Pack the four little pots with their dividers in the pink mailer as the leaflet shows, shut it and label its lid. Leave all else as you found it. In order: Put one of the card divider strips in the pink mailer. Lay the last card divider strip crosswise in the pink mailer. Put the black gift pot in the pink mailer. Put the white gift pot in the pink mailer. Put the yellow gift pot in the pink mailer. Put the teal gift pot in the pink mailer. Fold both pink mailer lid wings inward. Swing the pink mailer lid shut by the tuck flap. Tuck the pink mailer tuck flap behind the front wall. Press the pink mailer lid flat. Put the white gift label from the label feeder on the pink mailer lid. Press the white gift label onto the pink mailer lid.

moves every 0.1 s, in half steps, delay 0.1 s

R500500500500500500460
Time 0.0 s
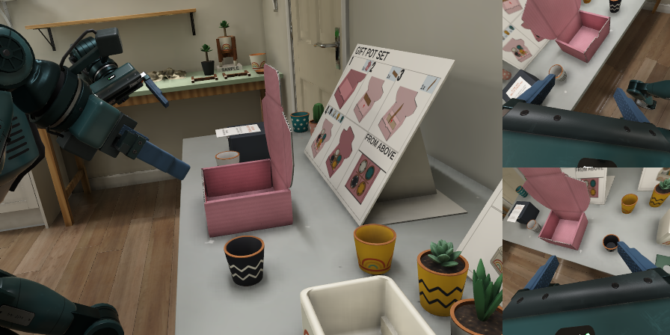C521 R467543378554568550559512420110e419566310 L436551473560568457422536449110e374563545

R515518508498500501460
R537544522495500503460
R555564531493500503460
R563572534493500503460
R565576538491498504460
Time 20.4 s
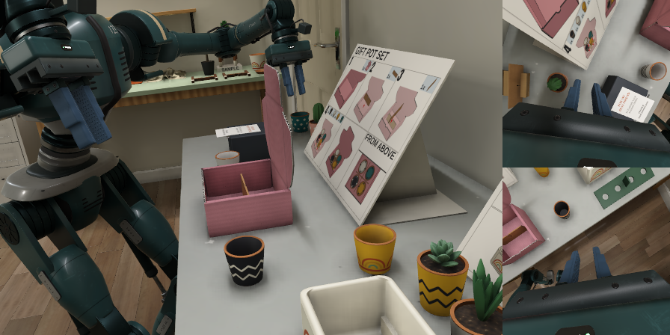C521 R448535374533592480479487403026e374528359 L529554520511594468406500467022e477521595

L575502577500494500500
L574502575
L576504575501496497500
L576508575501494497500
L572514572
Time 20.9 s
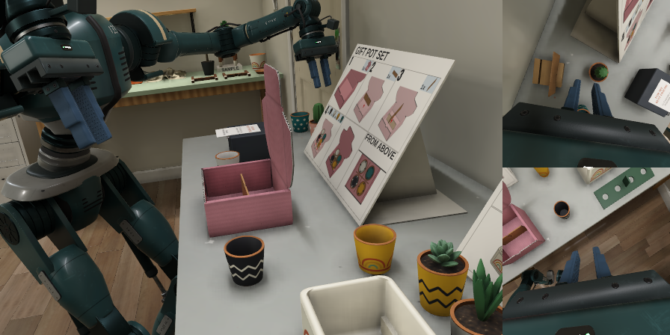C521 R448535374533592480479487403026e374528359 L550555542513594468407500463022e479522593

L567520565500496500500
L546526545
L524530522502498499500
L510522506
L504512503
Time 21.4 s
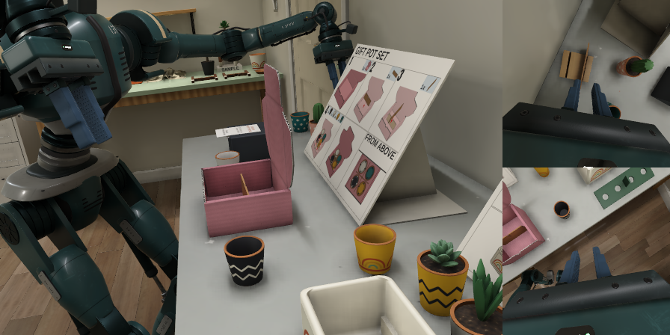C521 R448535374533592480479487403026e374528359 L562562554513594468408499461022e483524589

hold
hold
hold
L502526499
L504552498
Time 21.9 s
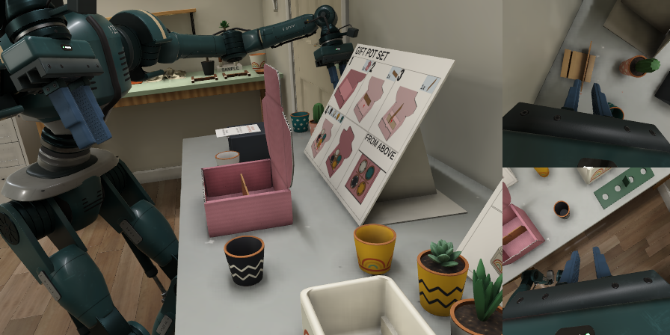C521 R448535374533592480479487403026e374528359 L563564554513594469408500460022e483525589

L504562498500498500500
L503558496
L503548492
L505542491
L506538490
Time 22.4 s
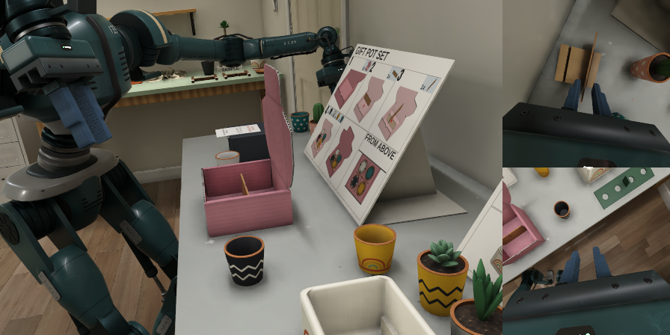C521 R448535374533592480479487403026e374528359 L564579553514594469408500460022e483529588

L506536488
L503522492
hold
hold
L500500500500500500478
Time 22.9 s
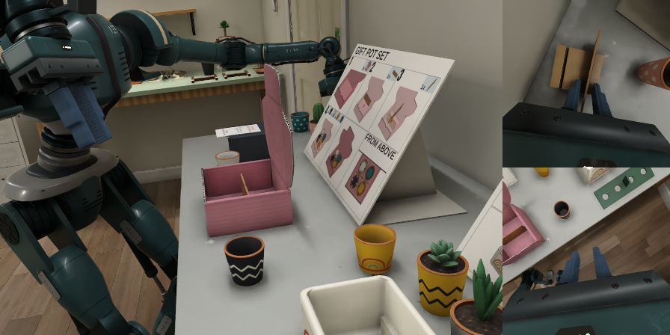C521 R448535374533592480479487403026e374528359 L564584551514594469408500460022e484531587

L500500500
hold
hold
hold
hold
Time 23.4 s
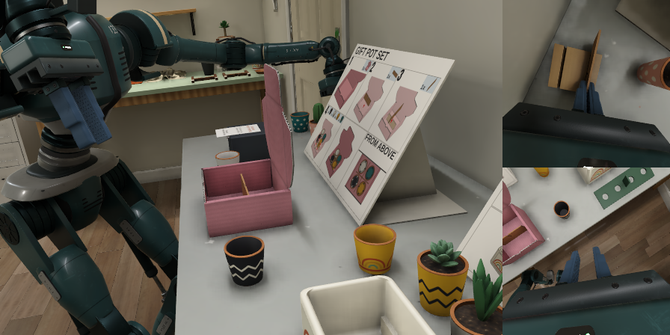C521 R448535374533592480479487403026e374528359 L564584551514594469408500460002e484531587

L500474500
L496446500500498500500
L480428492500488500500
L465424482500478500500
L449424478500476500500
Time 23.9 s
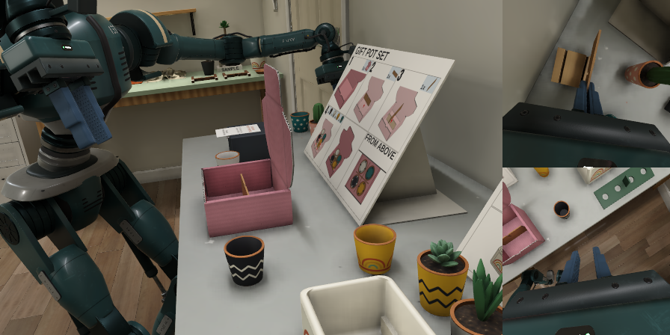C521 R448535374533592480479487403026e374528359 L560570549517594470413501452002e480526591

L440428476498476501500
L433432472498476501500
L430436469499476503500
L429440463501478502500
L430448456501480502500
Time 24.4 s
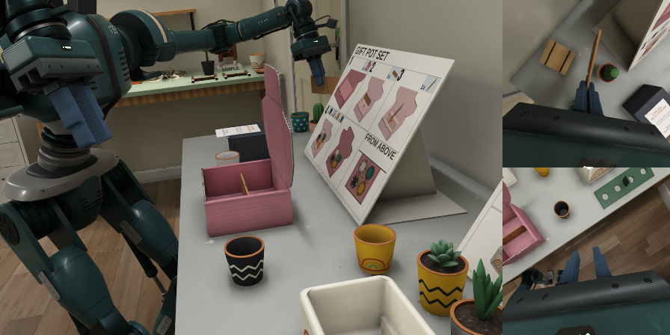C521 R448535374533592480479487403026e374528359 L542551541523594475426501433002e471517600

L432460446498480501500
L434472436498480501500
L436486427501482502500
L443500419501482502500e541518469
L450512415498482501500e546522458
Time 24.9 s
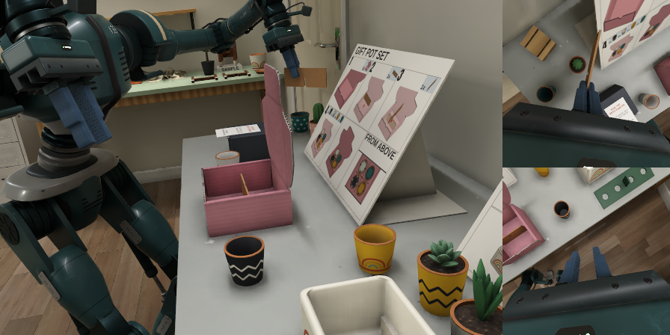C521 R448535374533592480479486403026e374528359 L524545523527594480440501420002e476518597

L455520415498484501500
L457528414500484500500
L464532415500486500500
L470530423500488500500
L477526438500490500500
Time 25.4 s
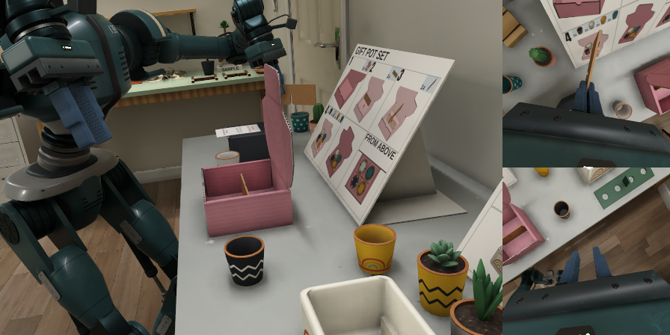C521 R448535374532592480479486403026e374528359 L513552500530594484451500413002e490528579

L486516467
L495506489
hold
hold
hold
B500498503
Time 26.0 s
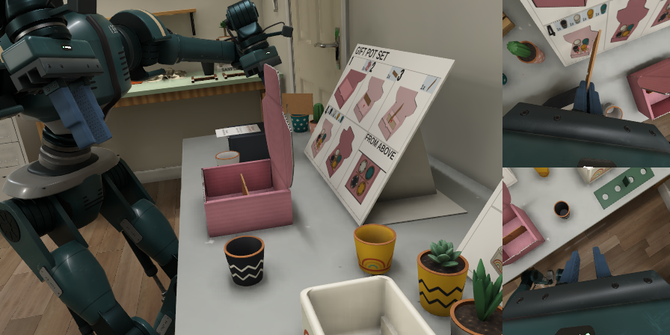C521 R448535374533592480479487403026e374528359 L512554495530594484453500412002e492530575

B499494508
B498489514
B497484520
B497480525
B496477529
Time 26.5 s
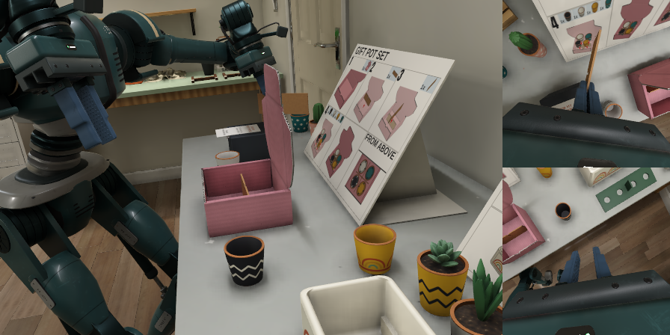C521 R451535372534592482484486402026e378528353 L507554498531594486459500409002e483530575

B496474534
B496471538
B495469541
B495466544
B495464546
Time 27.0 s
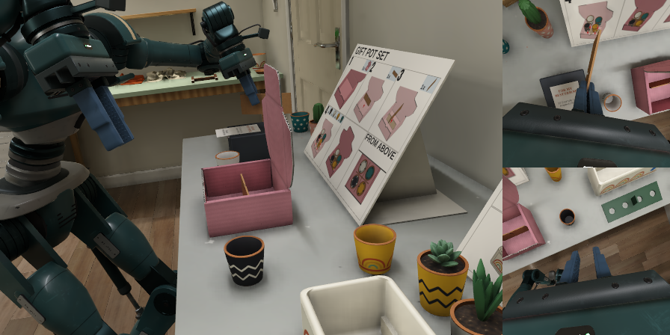C521 R459535369536592487499486401026e389528339 L496554501533594491473500404002e460530575

B495463547
B495463548
B495463549
B495464548
B495465546
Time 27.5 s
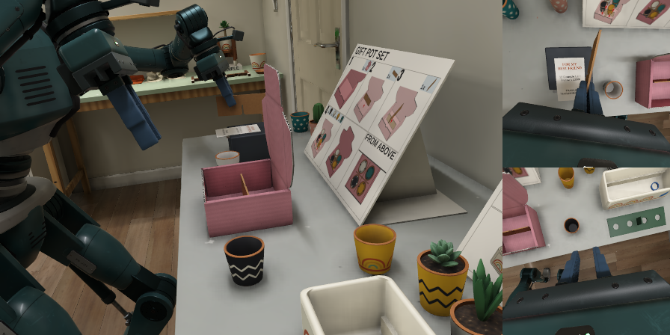C521 R470535367538592494518487402026e407528325 L481554504534594497491500400002e433530569

B495466544
B495468542
B495470539
B496473535
B497477530
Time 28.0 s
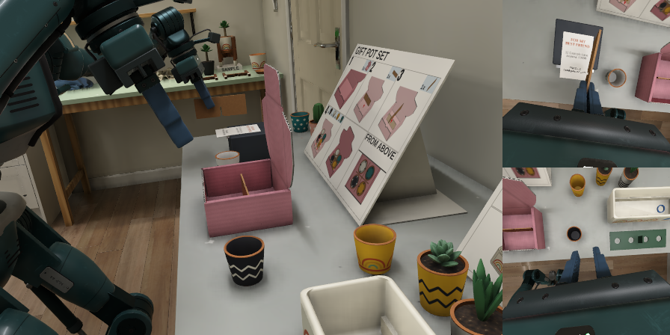C521 R478535366538592500533487406026e423528315 L468554503534594502507500400002e410530560

B497481525
B497485520
B498489515
B499493509
hold
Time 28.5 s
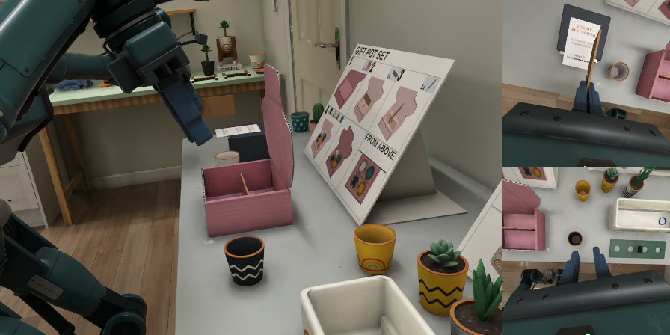C521 R483535366538592503539487409026e431528311 L463554503534594505514500401002e401530555

hold
hold
R503532516e492494493 L511500464
R507568532e489492490 L521500423e572494461
R507586539e497508499 L525502404e580470455
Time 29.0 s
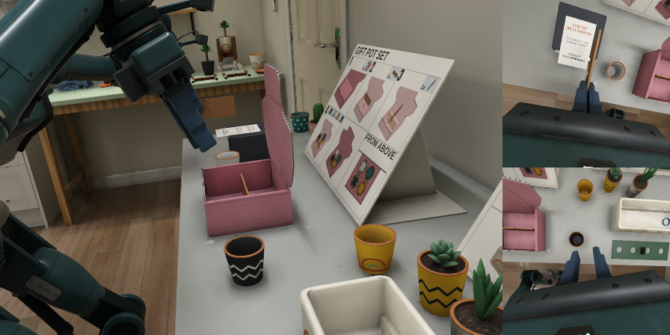C521 R483542370538592502539486409026e429527310 L465554494534594505514500401002e409530551

R506588541 L525504399e581462448
R506580541 L523508396e578474440
R505566533501500502500 L521510397e574476431
R502538519 L521512397e568484425
R501512506 L523514396e562498417
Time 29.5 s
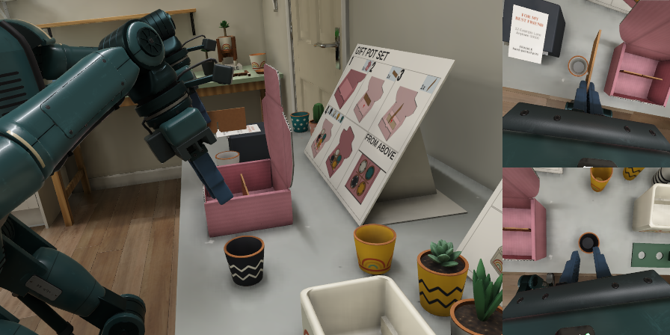C521 R485561379537593502539487409026e431534314 L471557466534594505514501401002e430522533

L526512397e556504409
L528510398e549500408
L533512398
L533516402
L529526417
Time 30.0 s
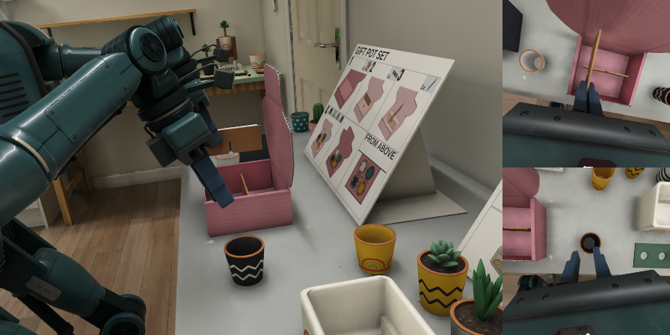C521 R485561379537593502539487409026e432534314 L480560438534594505514501401002e444522507

L523536438
L515540466
L504536489
L500524500
L501512502
